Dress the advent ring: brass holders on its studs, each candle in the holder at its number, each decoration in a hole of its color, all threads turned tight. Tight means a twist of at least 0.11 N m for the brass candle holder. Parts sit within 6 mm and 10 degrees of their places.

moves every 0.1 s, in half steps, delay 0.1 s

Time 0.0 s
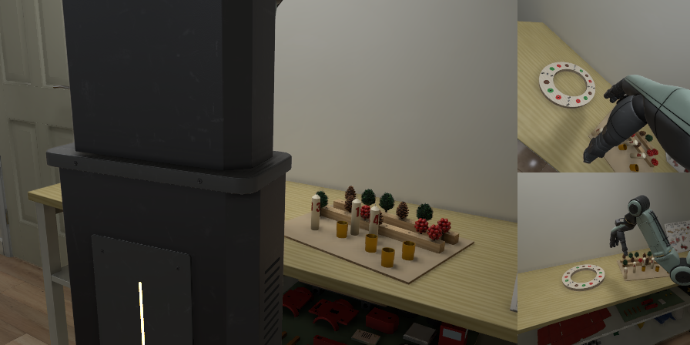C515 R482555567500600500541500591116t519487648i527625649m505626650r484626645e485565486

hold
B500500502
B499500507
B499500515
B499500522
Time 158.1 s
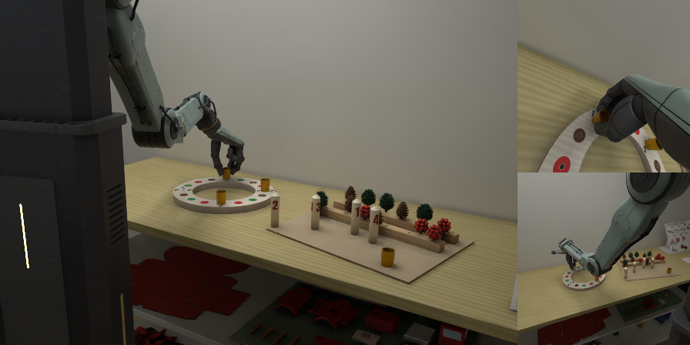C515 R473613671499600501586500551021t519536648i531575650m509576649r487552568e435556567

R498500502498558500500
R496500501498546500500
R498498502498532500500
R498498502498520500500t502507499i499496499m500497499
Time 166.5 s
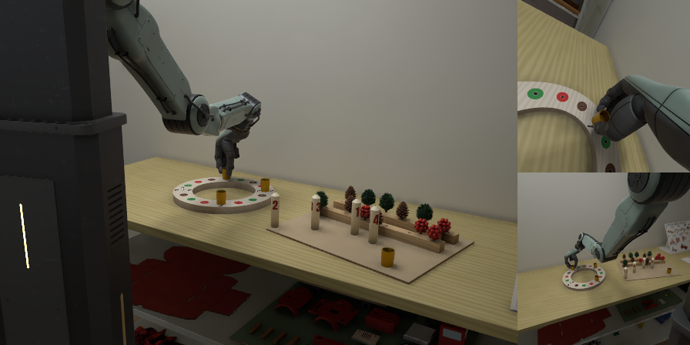C515 R473613671499600500466500594021t519536648i531575650m508576650r487549572e453552566

R500500500500558498500r500501497
R500500500500560498500
R498500500500560500500r500501497
R500500500500558500500
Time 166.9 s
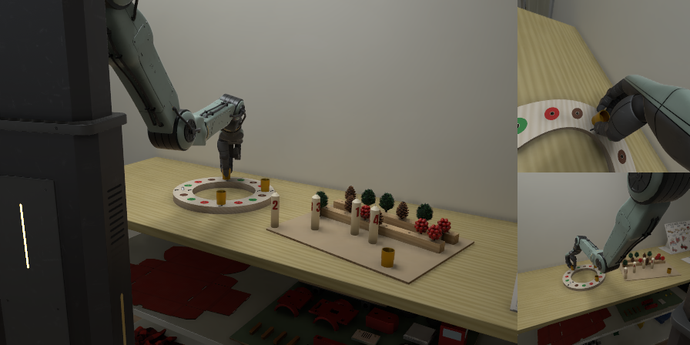C515 R473613671499600500510500599021t519536648i531575650m508576650r487550569e446559560

R500500500500558500500
R498500500498558500500r500501499
R498500500498558498500
R500500500500558498500
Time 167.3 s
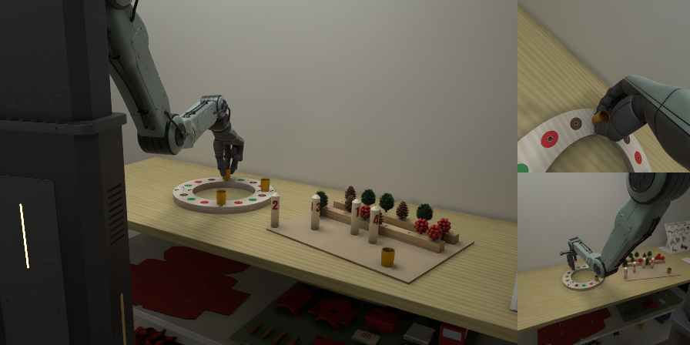C515 R473613671500600500552500586021t519536648i531575650m508576650r487551567e440561560

R500500500500560500500
R498500502498562500500
R498500502498564500500
R500498500500564500500
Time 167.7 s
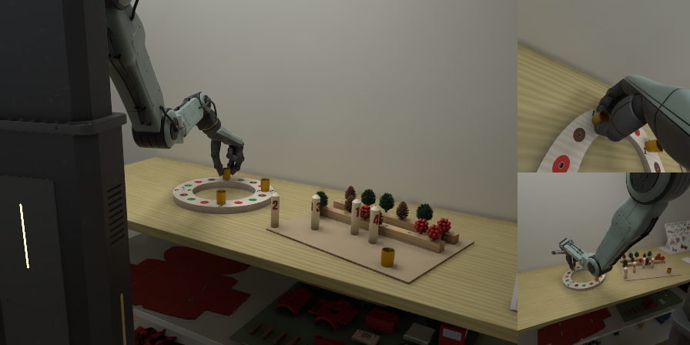C515 R473613671500600500585500553021t519536648i531575650m508576650r487551567e436556566

R498498500500560500500
R498500502498550500500
R498500502498534500500
R498498500498520500500t502509498i499495499m500496499
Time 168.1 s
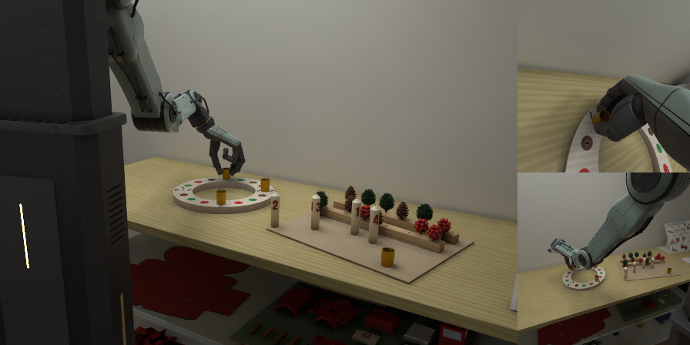C515 R473613672500600500598500519021t519536648i531575650m508576650r487551567e434548576

R498498500500510500500t501501500i500499500m500499500
R498500500500500500500t500499500i500501500m500501500
R498500500500488500500
R500500500500474500500t500499500i500501500
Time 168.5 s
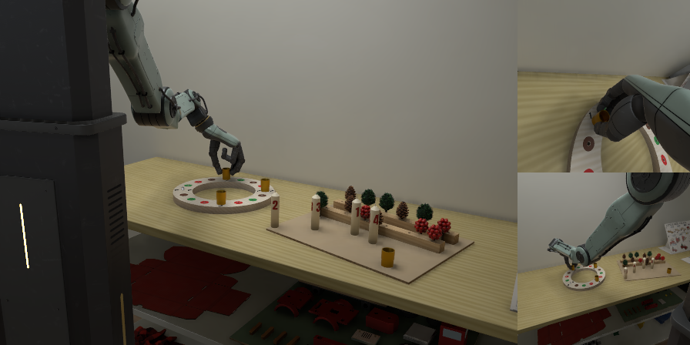C515 R473613671500600500598500521024t519535649i531578651m508578650r487551567e433548576

R500500500500462500500m500501500
R500500500500454500500t500496500i500504500m500504500
R500500498500444502500t500495500i500505500m500505500r500498505
R500500498500438502500t500496500i500504499m500504499r500499506
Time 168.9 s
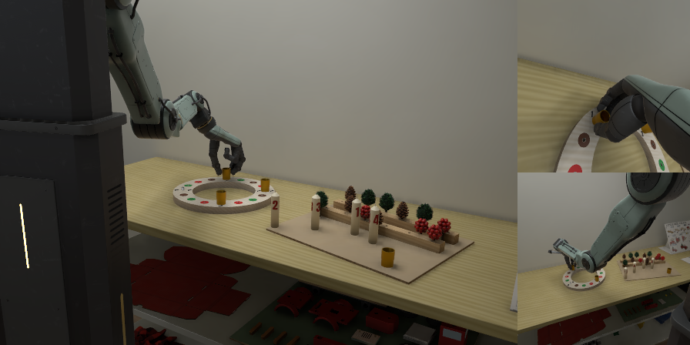C515 R472613671500600499583501556033t519531649i531582650m508582650r487550570e435555568

R502500498502436500500m500501500r500499508
R504500499502438500500r500499507
R504500499502440500500r500499505
R502500498502440500500r500499503
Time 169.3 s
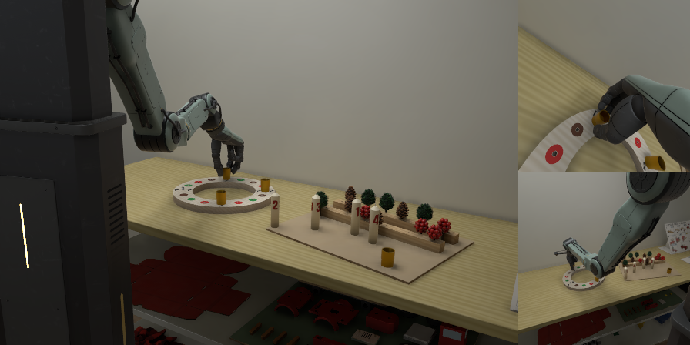C515 R473613671500600500554500584034t519530649i531583650m508583650r487549578e439560560

R502500498500442502500
R502500500500442502500r500500501
R502500500502442502500
R502500500500442502500
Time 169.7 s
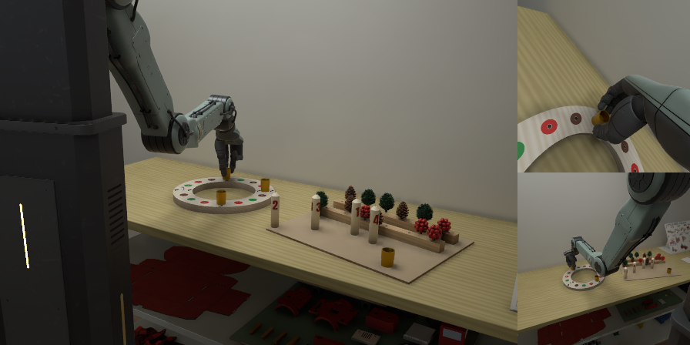C515 R473613671500600500512500599034t519530649i531583650m508583650r487549579e445560560

R502500500500442502500
R502500500500440502500
R500500498500442502500
R500498500500446502500t501501500m500498500
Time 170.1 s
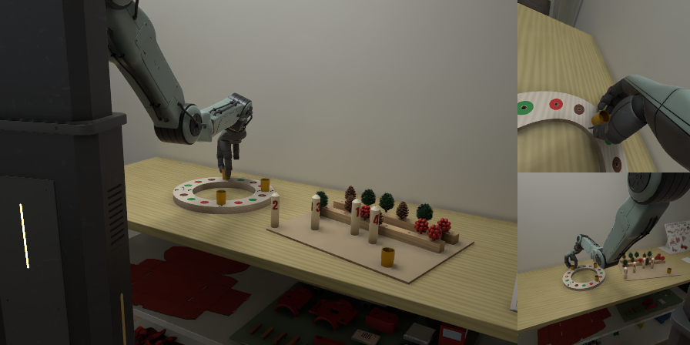C515 R473613671500600500468500595034t519530649i531583650m508583650r487549579e453553566

R502500500500452502500i500501500m500499500
R500500500500458500500t501505499i499499500m500498499r500500499
R500500498500470500500t500501500i499500500m500499500r500500501
R500498498500482502500t500503500i500496500m500495500r500500501
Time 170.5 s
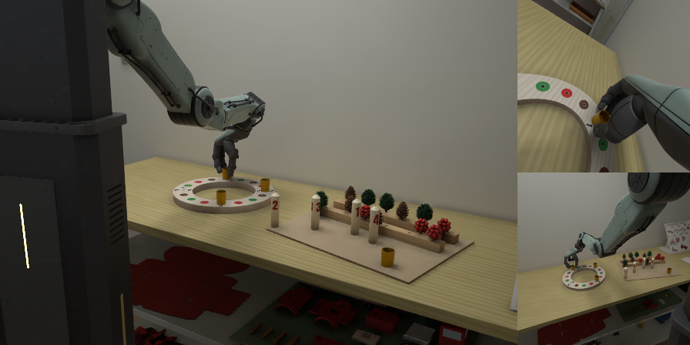C515 R473613671500600500440500580030t520533648i530582650m508581650r487549579e459543573

R500498500500490502500t500503500
Ri500496500m500495500
Rt500499500i500496500m500495500
Ri500496500m500500499
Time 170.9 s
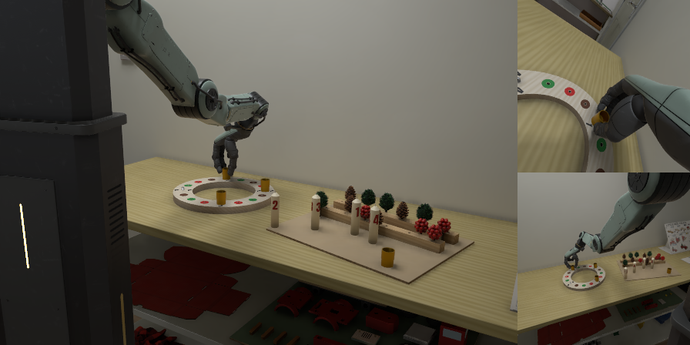C515 R473613671499600500437499577025t520533649i531577650m508576651r487549580e460541575

R500500500500502500500i500496500
R500500498500508500500i500496500m500501499
R500500498500514500500t500504500i500499500m500497500r500500499
R500502498500526498500t501511498i499496499m500493499r500500496
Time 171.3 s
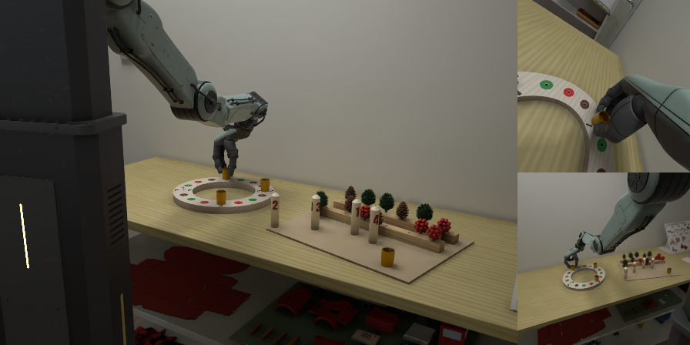C515 R473613671499600500441499581024t520533648i531575650m508577650r487549580e459544573

R500502500500538498500t501517495i498493497m500490497
R500500500500550500500t501517495i498492497r500500496
R500500500500558500500t502519494i499491497m499490496r500500497
R500500500500560500500t502521493i499490496m499489495r500500497
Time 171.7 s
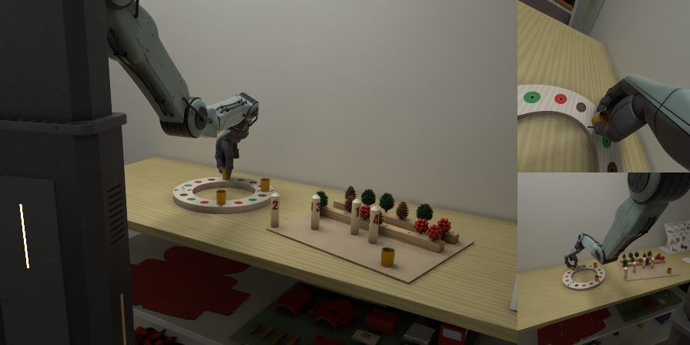C515 R473613671500600500473500596020t520536648i531575649m508575650r487549575e452554564

R500500500500558500500t502522493i498489497m499488495r500500497
R498500500500558500500r500501497
R500500500500558500500r500501497
R500500500500558498500
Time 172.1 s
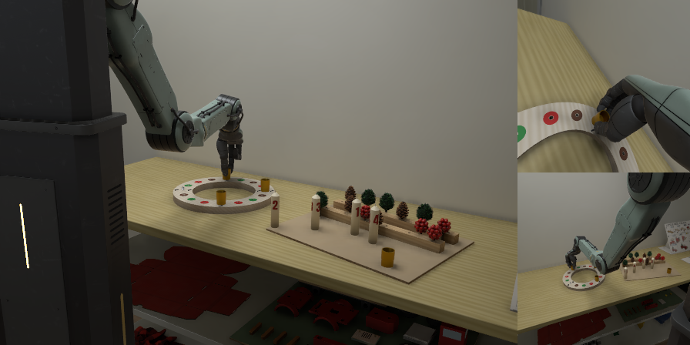C515 R473613671499600500518500598020t520536648i530575650m507575649r487550571e445560559

R498500500498558498500r500501497
R498500500498558500500
R500500500500560500500
R500500500500560500500t503521493r500501499
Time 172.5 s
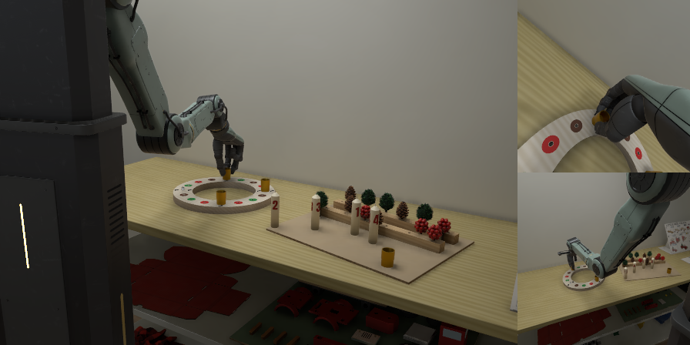C515 R473613671500600501558500581020t518536648i530574650m507575650r487551568e439560560

R498500500498560500500t503515496i499494498m501491497
R500500498498560500500t505518494i499492497m500489495
R500500498498550500500t506520494i499491497m500487495
R498500498498538500500t507521493i498491497m499486494
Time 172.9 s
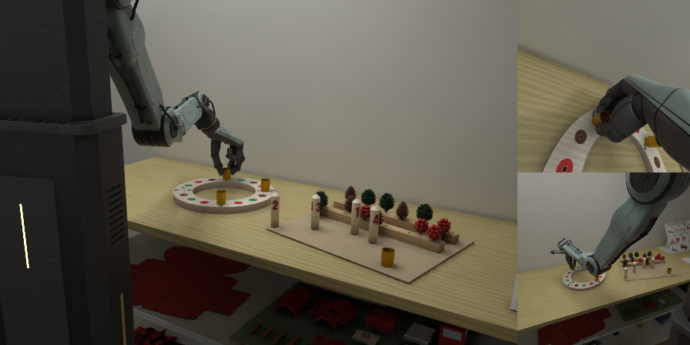C515 R473613672500600500586500550020t515537648i531573649m508577650r487551568e435556567

R498498498500520500500
R496498499500506500500t510521493
hold
hold
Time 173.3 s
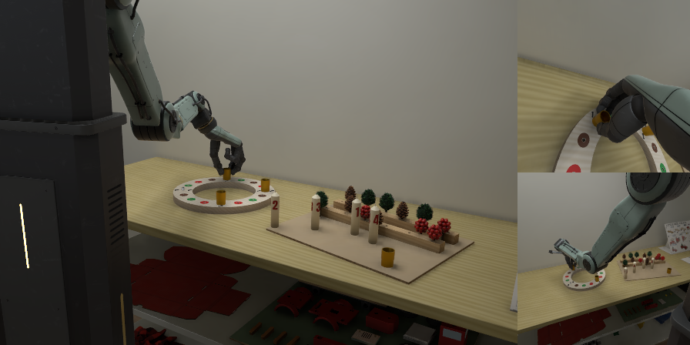C515 R473613671500600500590499543019t514537647i531573649m508577650r487551568e435554569

R498500500500518502500t511521494
R498500500500532502500
R498498500500524500500t513521494
hold
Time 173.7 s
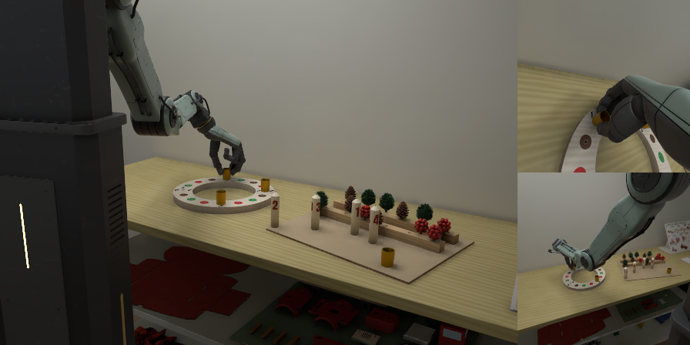C515 R473613671501600501596499529019t514537647i531573649m508577650r487551568e434551573

hold
R498500500498504502500t511516496i498493498m500489496
R498500498t504505499i499498499m500496499
R499500496500498502500t500499500i500501500m499500500
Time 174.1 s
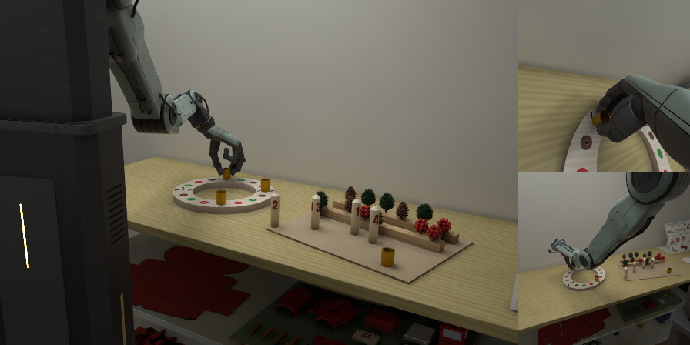C515 R473613671500600500596500528020t514537648i531574649m508577650r487551568e434550574

R501500496500494500500m499500500
R503500494500494500500t500499500m500500499
Ri500501500m500501500
Rt500497500i500502500m500503500
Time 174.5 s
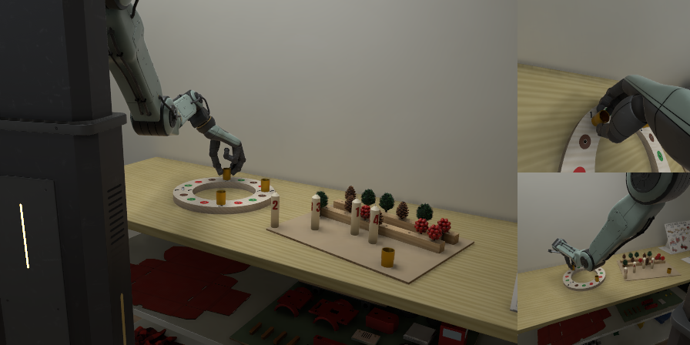C515 R473613671500600500595500531024t514535648i532576650m508578650r487551568e434552572

Rt501493500i499507500m500506500r500499503
Rt503494501i499508500r500497507
Rt504497501r500497508
R500496500t504499501i500502500r500499507
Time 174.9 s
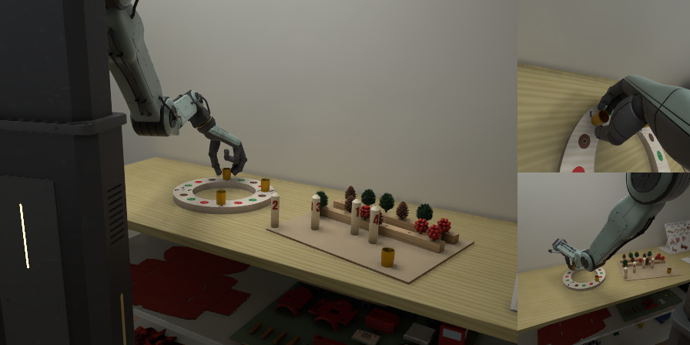C515 R473613671500600500595500531037t517529648i531584650m508584650r487549574e434552572

R500480500i500499500r500500505
R500460498t501499500i500501500m501501500
R509442485t501498500r500500502
R520436469500498500500m500501500
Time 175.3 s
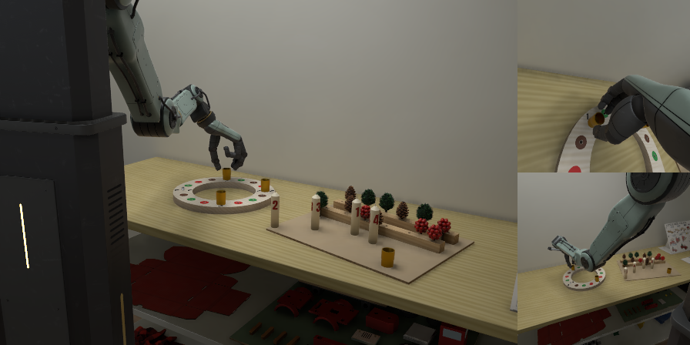C515 R474605670500600501595500531038t519528649i531585650m508585650r487549579e434553570

R534444445500496500500
R545456427498494502500
R553472414498494502500
R554482410498494500500
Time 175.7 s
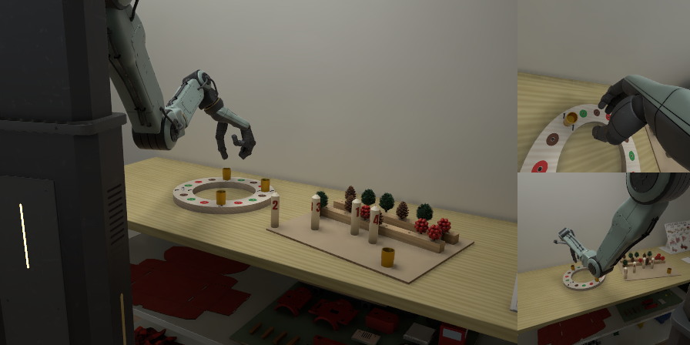C515 R485594653500600501594500535040t519527649i531586650m508585650r487549580e438561559

R555494408498494500500
R556498408
R556500408500496500500
R556500408
